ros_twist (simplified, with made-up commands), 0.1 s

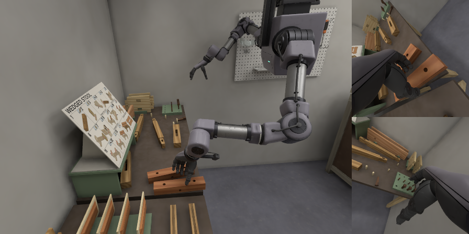R 466 -362 1102, 0 0 -100, 100 0 0, 96, tips 15 -12 123, 26 105 124, 5 106 125, -16 106 122, -40 102 103. L 453 470 862, 21 25 -94, -33 93 18, 57, tips 15 -11 124, 24 -82 126, 5 -83 126, -14 -83 121, -35 -82 109. Base. Camera 341 1078 1416, 20 -89 -40, -98 -20 -5

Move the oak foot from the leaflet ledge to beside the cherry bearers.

right_twist: {linear: {x: 0.000, y: 0.000, z: 0.000}, angular: {x: 0.00, y: 0.00, z: 0.00}}
right_gripper: {position: 0.096}
right_thumb: {thumb_x: 0.000, thumb_y: 0.000, thumb_z: 0.000}
right_index: {index_x: 0.000, index_y: 0.000, index_z: 0.000}
right_middle: {middle_x: 0.000, middle_y: 0.000, middle_z: 0.000}
right_ring: {ring_x: 0.000, ring_y: 0.000, ring_z: 0.000}
right_little: {little_x: 0.000, little_y: 0.000, little_z: 0.000}
left_twist: {linear: {x: -0.006, y: 0.000, z: 0.030}, angular: {x: 0.00, y: 0.00, z: 0.00}}
left_gripper: {position: 0.056}
left_thumb: {thumb_x: 0.000, thumb_y: 0.000, thumb_z: 0.000}
left_index: {index_x: 0.000, index_y: 0.000, index_z: 0.000}
left_middle: {middle_x: 0.000, middle_y: 0.000, middle_z: 0.000}
left_ring: {ring_x: 0.000, ring_y: 0.000, ring_z: 0.000}
left_little: {little_x: 0.000, little_y: 0.000, little_z: 0.000}
cmd_vel: {linear: {x: 0.000, y: 0.000}, angular: {z: 0.00}}
